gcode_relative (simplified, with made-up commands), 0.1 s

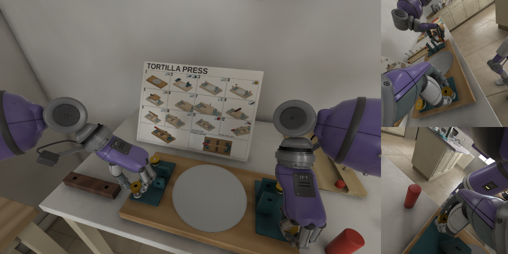R 392 -138 70, 0 -1 -100, -98 -19 0, 22, tips 15 27 124, 24 63 125, 6 65 125, -10 43 56. L 399 222 71, 0 0 -100, -20 98 0, 22, tips 15 -28 125, 24 -65 125, 7 -64 125, -10 -43 56. Base. Camera 178 22 447, 78 20 -59, 25 -97 0

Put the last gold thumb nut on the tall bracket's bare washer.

T1 G91 G1 X-0.1 Y0.1 Z-1.1 A0.0 B0.0 C0.0 S7.1
T2 G91 G1 X-0.1 Y0.3 Z-0.5 A0.0 B0.0 C0.0 S7.0
